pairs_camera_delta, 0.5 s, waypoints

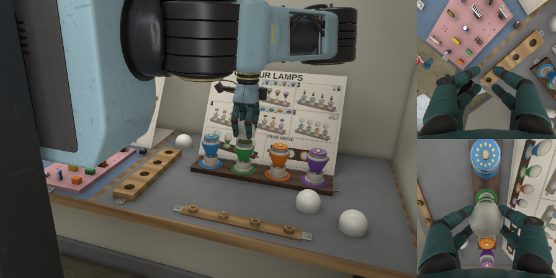R 102 -26 948, -1 93 37, 34 -35 88, 39, tips 19 -28 130, 19 27 131, -19 27 131, -19 -28 131. L -263 -82 905, -1 92 38, 91 -15 39, 19, tips 19 18 131, 19 -18 131, -19 -18 131, -19 18 131. Base. Camera 469, 1 -93 -38

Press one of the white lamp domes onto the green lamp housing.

R: position x=+1 y=+27 z=+10 rotation rx=-0.1 ry=-0.3 rz=-0.3 grip=-15 thumb thumb_x=+0 thumb_y=+18 thumb_z=-5 index index_x=+0 index_y=-28 index_z=-10 middle middle_x=+0 middle_y=-27 middle_z=-10 ring ring_x=+0 ring_y=+28 ring_z=-10 | L: position x=+0 y=+0 z=+0 grip=-1 index index_x=+0 index_y=+0 index_z=+0 middle middle_x=+0 middle_y=+0 middle_z=-1 ring ring_x=+0 ring_y=+0 ring_z=+0 | base forward=+0 left=+0 turn_left=+0.0
